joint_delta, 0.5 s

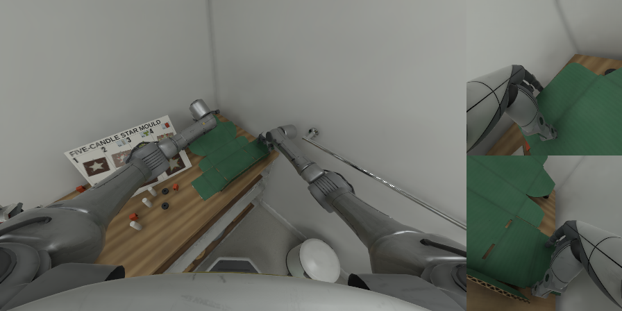R joints 42 17 -30 56 42 -48 -12, 780 -165 16, 3 1 -100, 83 55 3, 58, tips 10 -1 133, 16 100 135, 7 47 80, -11 43 71. L joints 55 18 -47 48 12 -62 70, 857 212 119, 9 4 -100, -90 -43 -10, 56, tips 10 -1 134, 16 -100 135, 7 -47 80, -11 -44 72. Torso joints 878. Base. Head 2 51. Camera 127 2 731, 63 2 -78, 3 -100 0

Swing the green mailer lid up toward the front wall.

R547494478446559489404494t501505501i501500500m500499500r500500500 L495505502518496490502501t500500500i500499500m500500500r500500500 B500500500 E500499
